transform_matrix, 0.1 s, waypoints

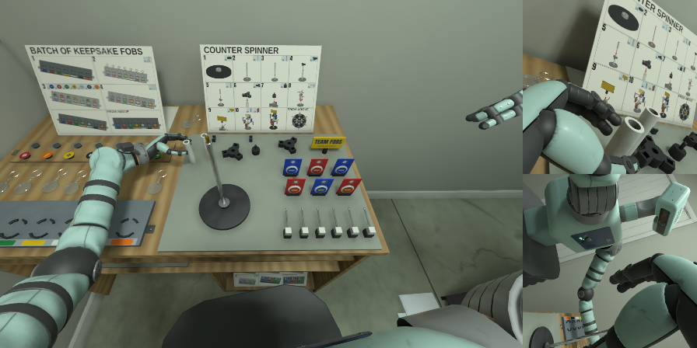R 313 -410 351, 14 59 -80, -56 71 43, 81, tips 13 -10 103, 18 89 104, 3 90 105. L 608 131 87, -16 -95 -27, -99 16 1, 33, tips 13 -16 104, 20 -62 105, 5 -62 105. Base. Head -10 48. Camera 110 -16 552, 60 -12 -79, -18 -98 1
right matrix: -0.819 -0.557 0.137 0.313 -0.386 0.713 0.585 -0.410 -0.423 0.426 -0.799 0.351; gripper: 0.081; thumb: 0.013 -0.010 0.103; index: 0.018 0.089 0.104; middle: 0.003 0.090 0.105
left matrix: -0.039 -0.986 -0.160 0.608 -0.272 0.165 -0.948 0.131 0.962 0.006 -0.275 0.087; gripper: 0.033; thumb: 0.013 -0.016 0.104; index: 0.020 -0.062 0.105; middle: 0.005 -0.062 0.105
base: 0.000 0.000 0.000
head: -0.181 0.837

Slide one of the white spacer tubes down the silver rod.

right matrix: -0.819 -0.557 0.137 0.313 -0.386 0.713 0.585 -0.411 -0.424 0.426 -0.799 0.351
left gripper: 0.026; thumb: 0.013 -0.021 0.104; index: 0.020 -0.056 0.105; middle: 0.005 -0.057 0.105
head: -0.177 0.834
